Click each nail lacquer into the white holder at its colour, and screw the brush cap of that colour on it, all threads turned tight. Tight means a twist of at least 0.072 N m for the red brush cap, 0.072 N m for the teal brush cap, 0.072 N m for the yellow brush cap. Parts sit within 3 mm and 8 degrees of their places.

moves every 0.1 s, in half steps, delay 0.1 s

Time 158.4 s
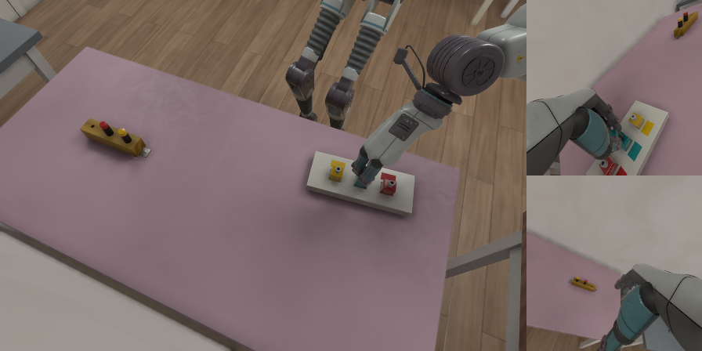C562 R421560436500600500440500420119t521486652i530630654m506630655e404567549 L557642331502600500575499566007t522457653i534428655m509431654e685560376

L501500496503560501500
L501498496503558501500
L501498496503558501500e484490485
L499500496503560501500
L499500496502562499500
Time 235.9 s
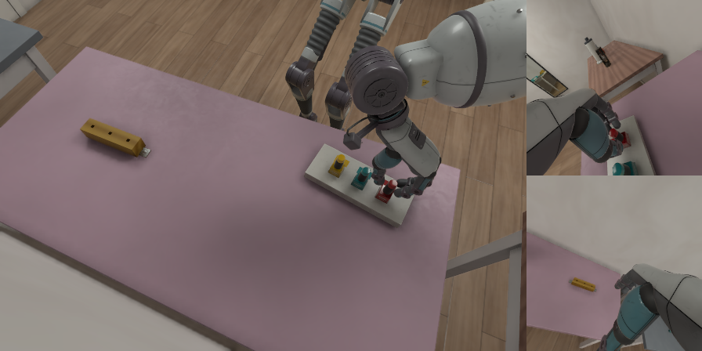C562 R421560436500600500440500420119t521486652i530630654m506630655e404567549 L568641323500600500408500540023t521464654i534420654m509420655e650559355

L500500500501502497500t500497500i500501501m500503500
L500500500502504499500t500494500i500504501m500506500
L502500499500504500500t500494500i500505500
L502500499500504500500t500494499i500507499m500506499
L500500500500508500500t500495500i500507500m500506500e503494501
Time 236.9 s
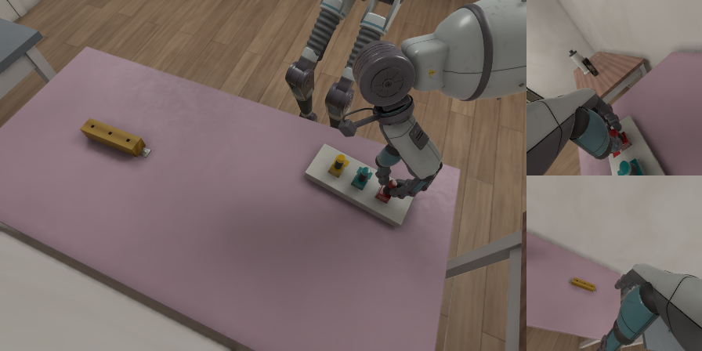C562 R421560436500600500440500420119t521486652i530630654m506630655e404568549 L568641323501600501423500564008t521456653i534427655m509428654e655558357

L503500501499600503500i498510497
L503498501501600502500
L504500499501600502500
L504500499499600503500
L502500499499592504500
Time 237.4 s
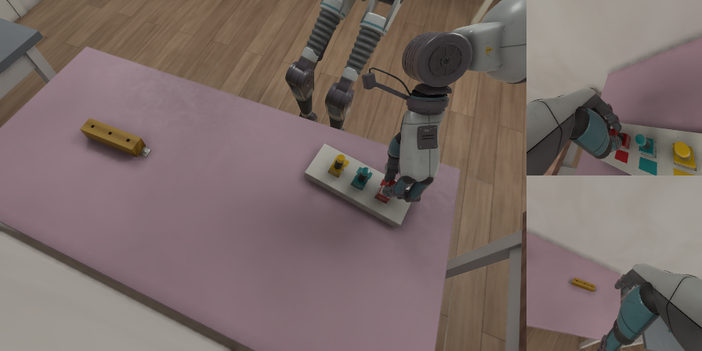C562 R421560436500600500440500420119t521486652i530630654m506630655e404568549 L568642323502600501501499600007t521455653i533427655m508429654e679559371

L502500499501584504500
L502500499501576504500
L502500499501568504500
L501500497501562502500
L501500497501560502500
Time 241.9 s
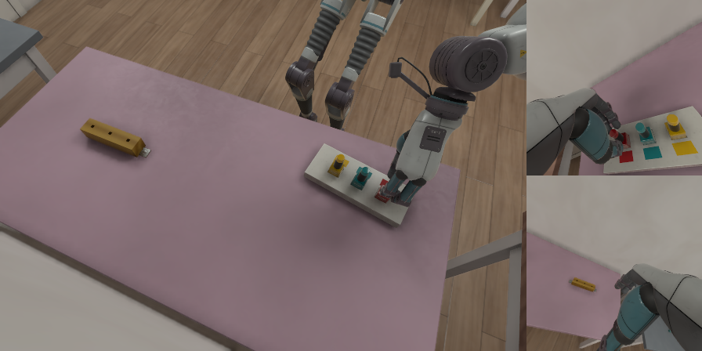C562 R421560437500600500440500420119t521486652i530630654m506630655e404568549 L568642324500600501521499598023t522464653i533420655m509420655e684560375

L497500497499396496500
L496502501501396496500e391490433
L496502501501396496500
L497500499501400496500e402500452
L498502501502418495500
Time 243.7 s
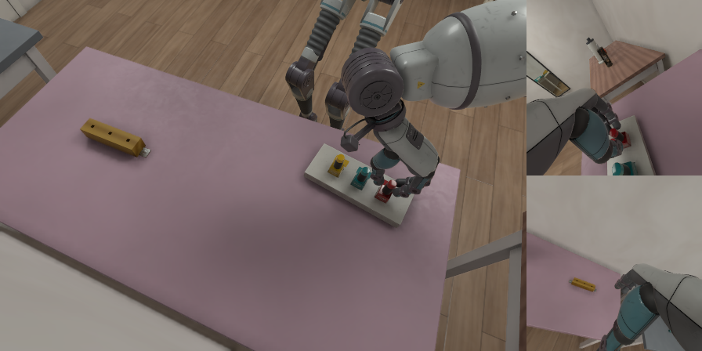C562 R421560436500600500440500420119t521486652i530630654m506630655e404568549 L567642323501600500408501539020t522463653i533423655m509423655e648559354

L500500500500508500500t500496500i500501499m500505500e503494501
L500500500500514500500t500496500i500500499m500501500e510490503
L501500502500534500500t500495499
L499500503500558500500t500499500i500501500m500502499
L503500501498580501500t500494498i499505499m500506498e568494531
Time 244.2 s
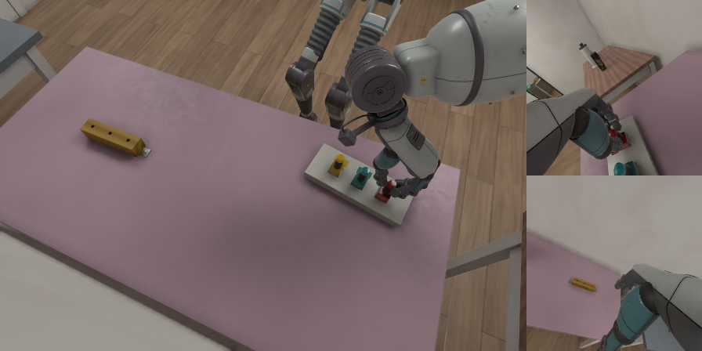C562 R421560436500600500440500420119t521486652i530630654m506630655e404568548 L567642323502600500414501552011t522457653i534425655m509426655e651557355

L503500501499594503500t501488496i499509497m500509496
L503500501499600503500t501483494i498510497m499510496
L503500501499602503500e608508565
L502500499499602503500t501483494m499510496
L502500499499600503500
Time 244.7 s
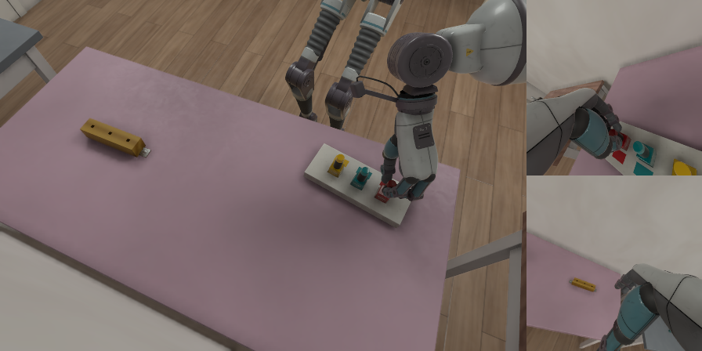C562 R421560436500600500440500420119t521486652i530630654m506630655e404568549 L568642323502600499481501598007t522455653i533428654m508429654e673558367

L504500501499592503500i499508497m500509496
L504500499499584504500
L504500499501576504500
L502500499501566502500
L502500499501560502500
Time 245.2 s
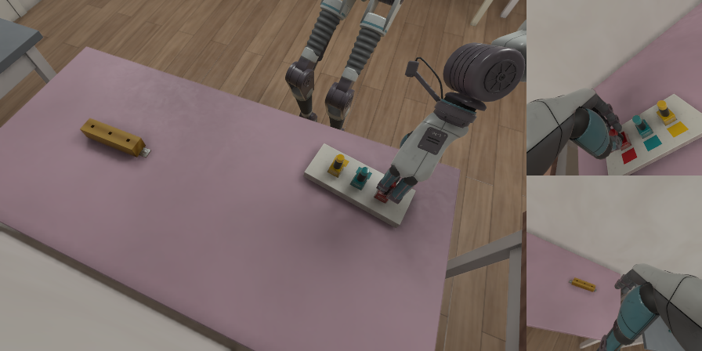C562 R421560436500600500440500420119t521486652i530630654m506630655e404568549 L568642323501600499559501581007t522455653i534428654m509429655e691561381

L502500499503558501500
L501500497503556501500
L501500497501556502500e493494492
L501502497501556502500
L501502497500556500500
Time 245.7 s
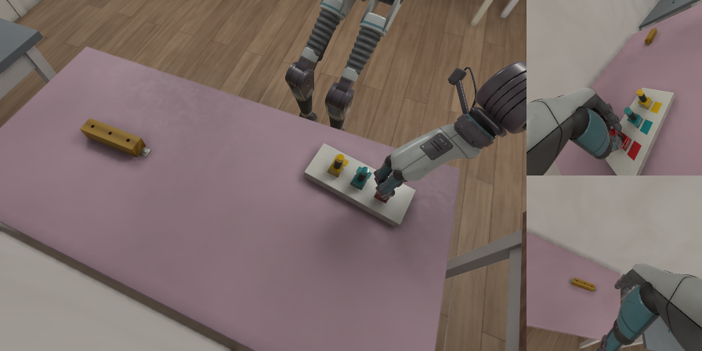C562 R421560436500600500440500420119t521486652i530630654m506630655e404568549 L569643323499600499592501539007t522455653i534428654m509429655e692561382

L499502498500560500500
L499502496502564499500e464490464
L499502498501570497500
L499502498499580498500
L499502498501586497500e427490444
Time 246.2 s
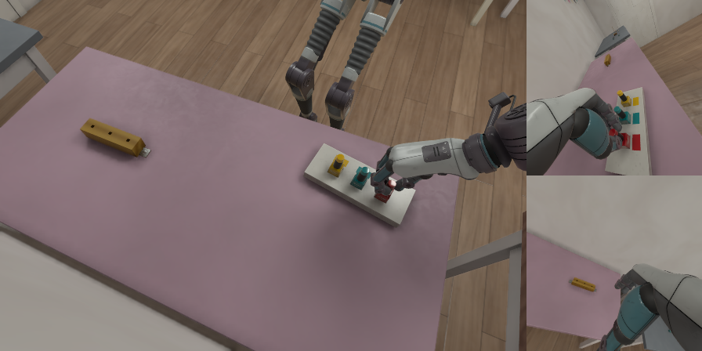C562 R421560436500600500440500420119t521486652i530630654m506630655e404568549 L569643323498600499598502483007t522455653i534428654m509429654e684559375

L497502499501578497500
L497502499501562497500
L498502501501536497500
hold
hold
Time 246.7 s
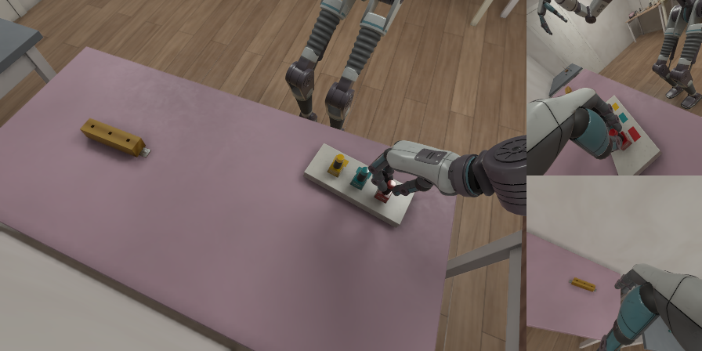C562 R421560436500600500440500420119t521486652i530630654m506630655e404568549 L568643322497600501572502430007t522456653i534428654m509429654e670558365

L501502502499498498500t500487496i499506498m500506497
L501502502499496498500t500496499i500502499m500502499
Lt500501500i500499500m500499500
hold
L502502499500496500500i500499500m500499500
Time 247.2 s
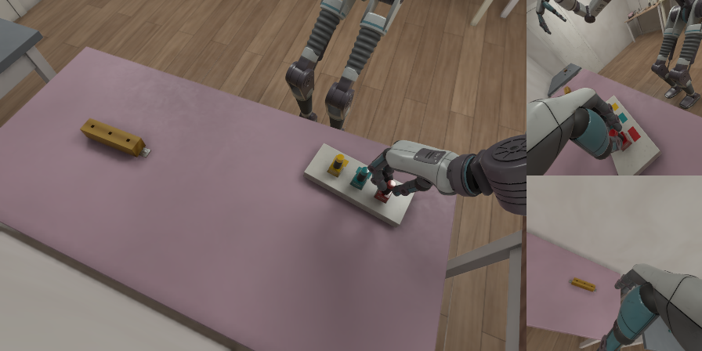C562 R421560436500600500440500420119t521486652i530630654m506630655e404568549 L568642323498600501572502431009t522457653i534428654m509428654e670558365

L502502499500488500500t500500499i500499500m500499500
L503500501499468498500t500502500i500496500m500497500
L501498502499448498500t500506500i499493500m500492500
L501498502500432500500t500506500i499493500m500491500e557498539
L501496502500422500500t499504500i500497500m500495500
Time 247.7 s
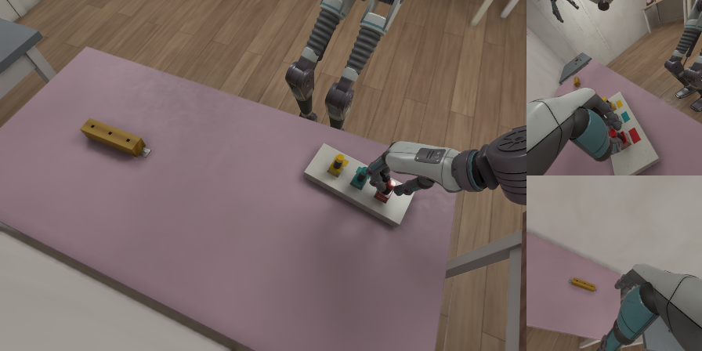C562 R421560436500600500440500420119t521486652i530630654m506630655e404568549 L568643323500600500586500448016t522460653i534423654m509424654e675559369

L501496504498422501500m500499500
L501496502498428501500m500502500
L499498503498434501500
L499498503500438500500
L499498503499440503500
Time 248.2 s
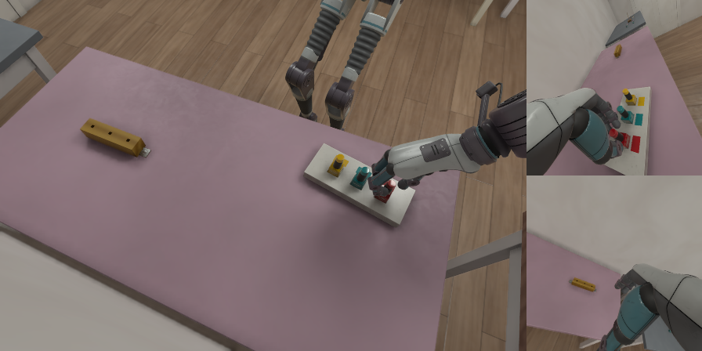C562 R421559437500600500440500420119t521486652i530630654m506630655e404568549 L569642323502600500599498512024t521464653i534420654m509420654e688560379

L498498501499442503500
L499498503498442501500
L499500503498440501500
L498500501498438501500
L498500501498438501500
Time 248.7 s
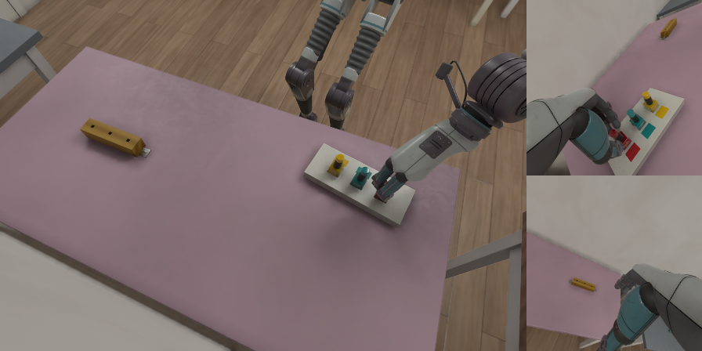C562 R421560436500600500440500420119t521486652i530630654m506630655e404568549 L568642324501600501578499562024t521464653i534420654m509420654e692561382

L496500501497434499500
L496500501499424498500
L496500501499416498500e446492451
L496500499497408499500
L496500499497400499500e409486431
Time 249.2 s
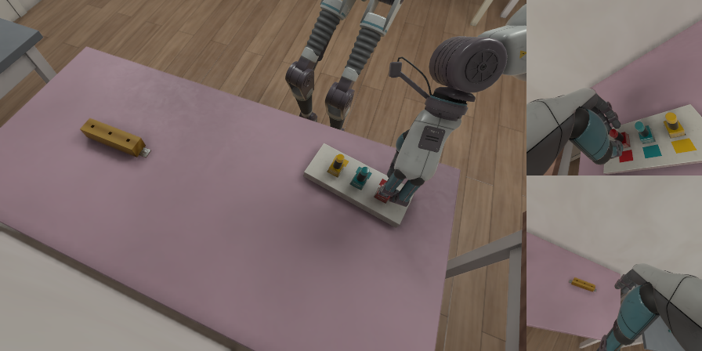C562 R421559436500600500440500420119t521486652i530630654m506630655e404568549 L568642324500600501524499597024t521464653i534420654m509420654e685561376

L496502499499396498500
L495500498501394496500e388484430
L497502499501394496500e384486438
L497500499501396496500
L498500501501410496500e414502463
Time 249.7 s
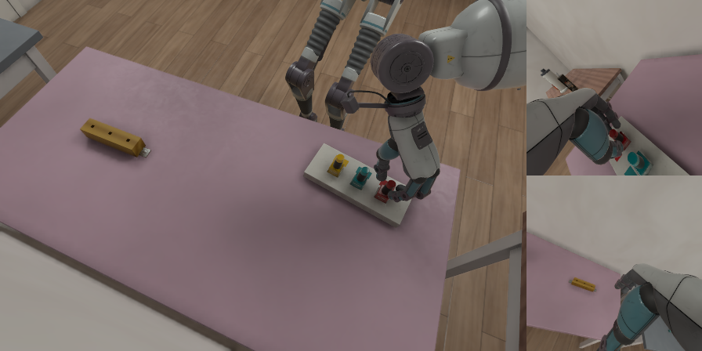C562 R421560436500600500440500420119t521486652i530630654m506630655e404568549 L567642323499600499435500576024t521464653i534420654m509420654e660557359

L498500501503430497500
L498500501503458497500
L500500500
hold
hold
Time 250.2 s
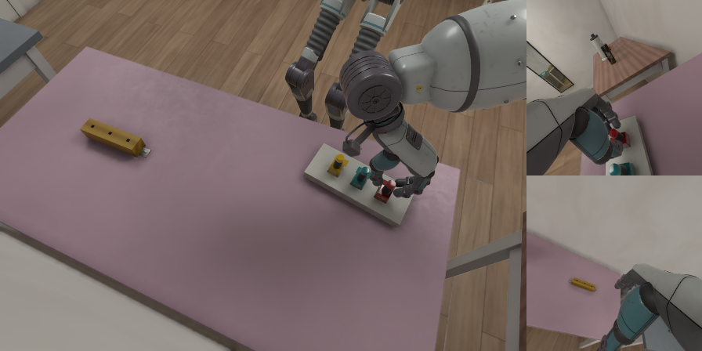C562 R421560436500600500440500420119t521486652i530630654m506630655e404568548 L567642323501600500406501533024t521464653i534420654m509420654e647559354

L500500500500502500500i500499500m500501500
L500500500500504500500t500497500i500503500m500504500
L500500500500504500500m500505500
L500500500500504500500t500497500i500503500m500505500
L500500500500508500500t500497500i500504500m500505500
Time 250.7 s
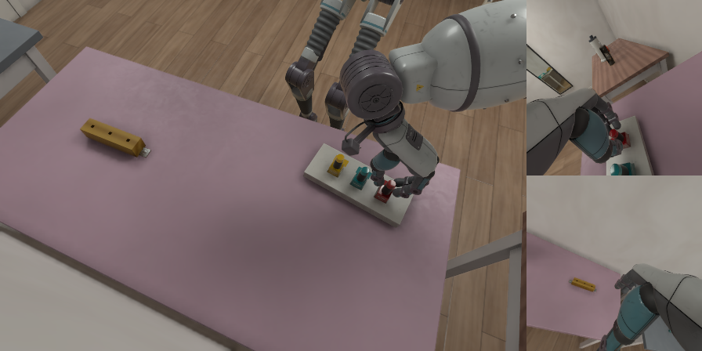C562 R421560436500600500440500420119t521486652i530630654m506630655e404568549 L567642323501600500406501535018t521462653i534422654m509425654e647559354

L501500502500514500500t500497500m500505500
L501500502500534500500t500497501i500504501m501500500
L500500500500558500500t500497500i500499500m500499499e542490517
L503500501498580501500t500496500
L503500501498594501500t500495500
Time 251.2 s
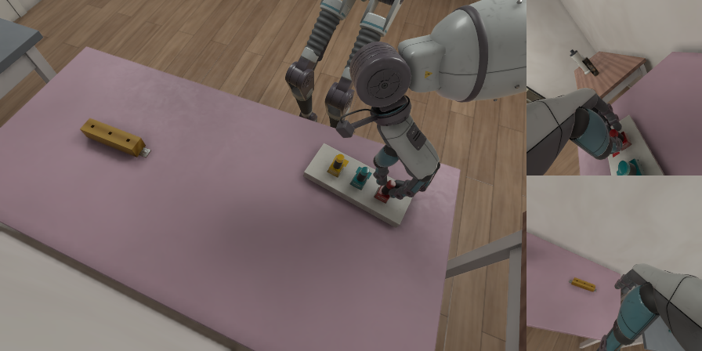C562 R421560436500600500440500420119t521486652i530630654m506630655e404568549 L567642323501600500423501564012t521458653i534425655m509426654e652558356

L503500501498602501500t499500500e602500553
L504500501499604503500t501489496i499506499m500506498
L504502501499604503500t503477491i498512496m499512495
L504502499499602503500t504469486i497516494m499515492
L504502499499592503500m499514493
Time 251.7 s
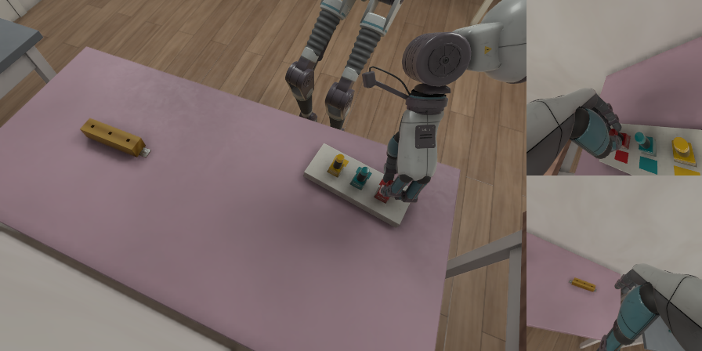C562 R421560437500600500440500420119t521486652i530630654m506630655e404568549 L568643324502600499505501600007t522454653i534427654m509428654e677559370

L503502497499584504500t503470487m499515493
L503502497501576504500i498514495
L503504497501568502500
L503506497501560502500
L501506497503558501500
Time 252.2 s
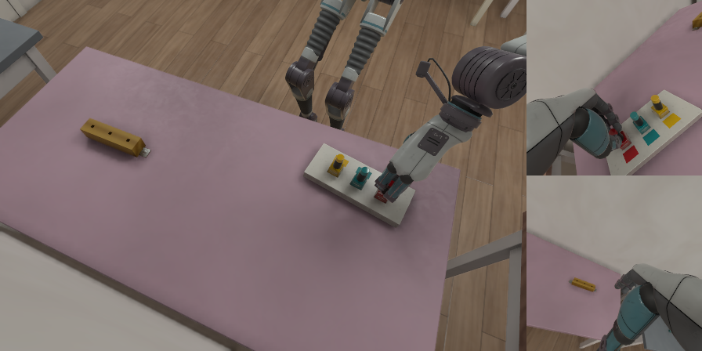C562 R421560437500600500440500420119t521486652i530630654m506630655e404568549 L568643324501600498570501571005t522454652i534428654m508428654e691562382

L501508497503558501500
L501508497503558501500e495494491
L499508498503552501500e488492485
L499508498502546499500e483492483
L499508498502542499500
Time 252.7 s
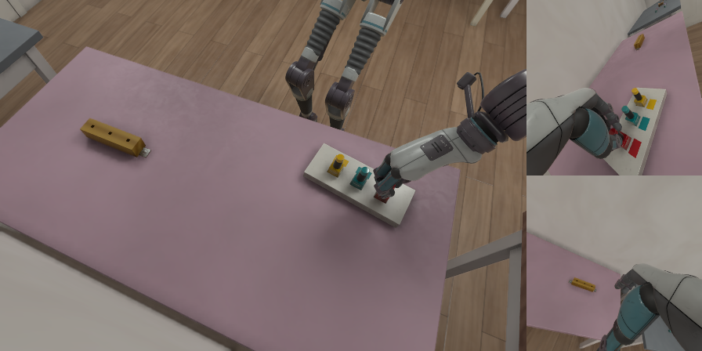C562 R421560437500600500440500420119t521486652i530630654m506630655e404568549 L569643323499600498596502528005t524453652i534427654m508430653e691561382

L499510498502536499500t499471487m500511494
L498508501502534499500
L498508501504534499500
L498508501504534499500t496472488i496516494m499509496
L498508501502532499500
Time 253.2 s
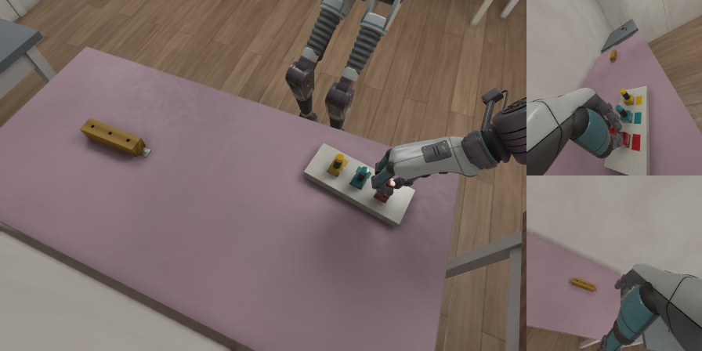C562 R421560437500600500440500420119t521486652i530630654m506630655e404568549 L569643323498600499600502495003t528452652i534426654m508432652e687560378

L498508501501528497500t493473488m500508496
L498508501501520497500
L498508501502514499500t492474488i498518493
L500502500500496500500
hold
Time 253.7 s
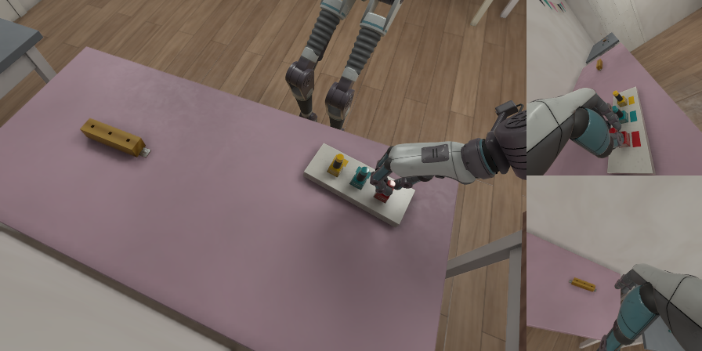C562 R421560436500600500440500420119t521486652i530630654m506630655e404568549 L569643322498600499597502477002t529452652i534425654m508433652e683560374

Lt490474488m500506497
hold
Lt489474488
Lt494485494i498511496m500504498
L498500501500504500500t499497499i500502499m500501499
L500498500t500501500i500499500m500499500
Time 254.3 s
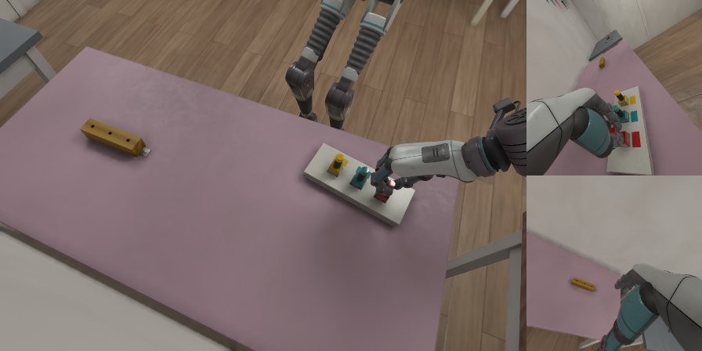C562 R421560436500600500440500420119t521486652i530630654m506630655e404568549 L569643322498600499598501481002t528452652i535425654m508433652e684560375

L500496500
L498490501502500499500t498501500i499500500m500499500
L498480501503498497500i499500500m500498500
L502466499t499503500i500497500m500495500
L508454497501498497500t496510500i500492499m501488500
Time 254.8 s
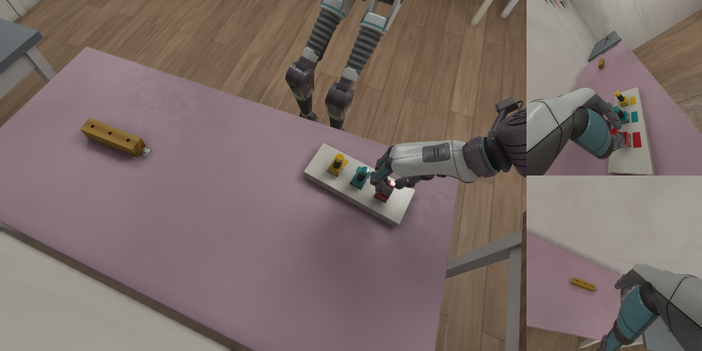C562 R421560436500600500440500420119t521486652i530630654m506630655e404568549 L569641322499600500598501480008t529455652i535423655m508430653e683560375

L521444493t495514501i499489500m501485501
L540440488t495515501i499489500m501486502
L557438482t497513501i499490501m500488502
L562438478t498509500m500492501
L560442478i500497500
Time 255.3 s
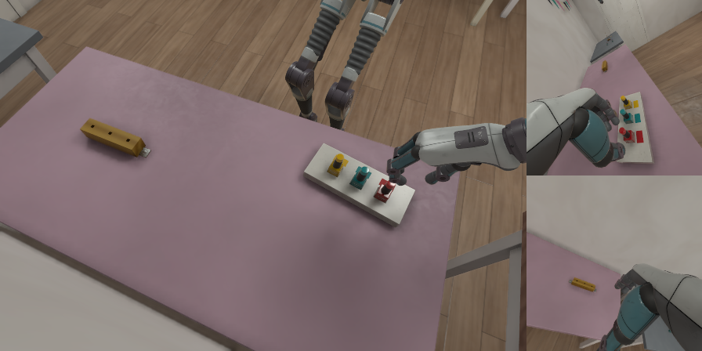C562 R421560436500600500440500420119t521486652i530630654m506630655e404568549 L576627320500600500598500481042t523472653i534409655m509411654e689559379

L555452480t499502500i500501500
L545464484i500501500
L534476488
L523488492
hold
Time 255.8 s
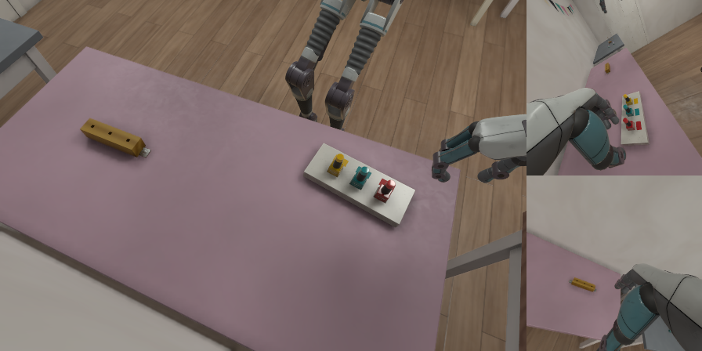C562 R421560436500600500440500420119t521486652i530630654m506630655e404568549 L589615315500600500598500481050t522477653i534407655m509407655e694559384

L503500497
hold
L500502500
hold
hold
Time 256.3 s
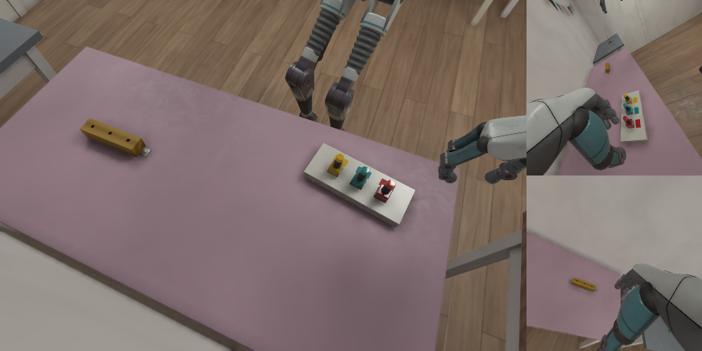C562 R421560436500600500440500420119t521486652i530630654m506630655e404568549 L591615315500600500598500481050t522477653i534407655m509407655e694559385

hold
hold
hold
hold
hold
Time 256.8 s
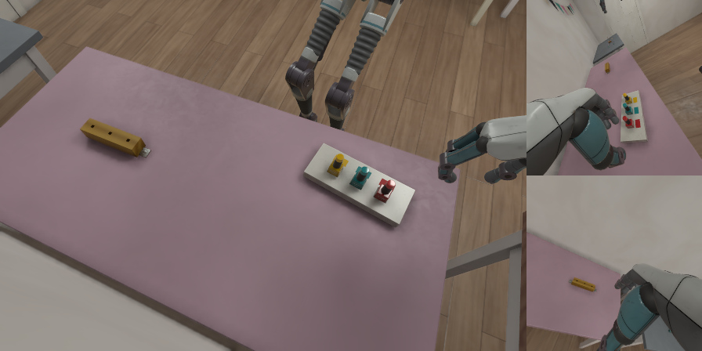C562 R421560436500600500440500420119t521486652i530630654m506630655e404568549 L591615315500600500598500481050t522477653i534407655m509407655e694559385

done
